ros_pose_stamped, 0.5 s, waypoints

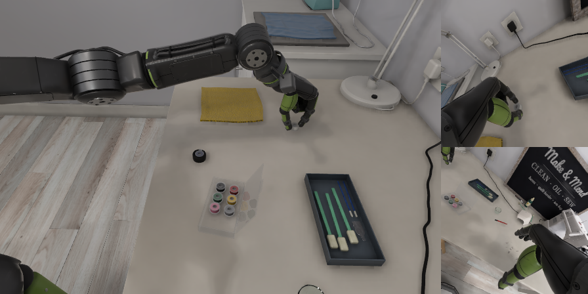R 398 -55 215, 0 0 -100, 100 0 0, 96, tips 15 -12 123, 21 106 124, 4 106 125, -13 107 122, -28 104 102. L 718 426 59, 7 1 -100, -94 -33 -7, 7, tips 15 -30 125, 16 -61 126, 7 -44 68, -10 -41 61, -21 -40 55. Camera 544 -120 465, 0 75 -66, 100 1 2
right_pose: {position: {x: 0.3978, y: -0.0555, z: 0.2150}, orientation: {x: -0.708, y: -0.707, z: 0.002, w: 0.000}}
right_gripper: {position: 0.0960}
right_thumb: {thumb_x: 0.0149, thumb_y: -0.0120, thumb_z: 0.1231}
right_index: {index_x: 0.0211, index_y: 0.1056, index_z: 0.1242}
right_middle: {middle_x: 0.0039, middle_y: 0.1063, middle_z: 0.1253}
right_ring: {ring_x: -0.0125, ring_y: 0.1067, ring_z: 0.1216}
right_little: {little_x: -0.0282, little_y: 0.1044, little_z: 0.1022}
left_pose: {position: {x: 0.7183, y: 0.4262, z: 0.0590}, orientation: {x: -0.815, y: 0.578, z: -0.025, w: 0.023}}
left_gripper: {position: 0.0069}
left_thumb: {thumb_x: 0.0153, thumb_y: -0.0303, thumb_z: 0.1246}
left_index: {index_x: 0.0160, index_y: -0.0608, index_z: 0.1258}
left_middle: {middle_x: 0.0067, middle_y: -0.0436, middle_z: 0.0682}
left_ring: {ring_x: -0.0096, ring_y: -0.0413, ring_z: 0.0609}
left_little: {little_x: -0.0213, little_y: -0.0399, little_z: 0.0550}

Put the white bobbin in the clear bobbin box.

right_pose: {position: {x: 0.3979, y: -0.0555, z: 0.2150}, orientation: {x: -0.708, y: -0.707, z: 0.001, w: 0.000}}
left_pose: {position: {x: 0.6677, y: 0.3588, z: 0.1141}, orientation: {x: -0.816, y: 0.578, z: -0.015, w: 0.014}}
left_gripper: {position: 0.0000}
left_thumb: {thumb_x: 0.0158, thumb_y: -0.0358, thumb_z: 0.1232}
left_index: {index_x: 0.0163, index_y: -0.0550, index_z: 0.1247}
left_middle: {middle_x: 0.0067, middle_y: -0.0435, middle_z: 0.0680}
left_ring: {ring_x: -0.0097, ring_y: -0.0415, ring_z: 0.0608}
left_little: {little_x: -0.0210, little_y: -0.0399, little_z: 0.0549}
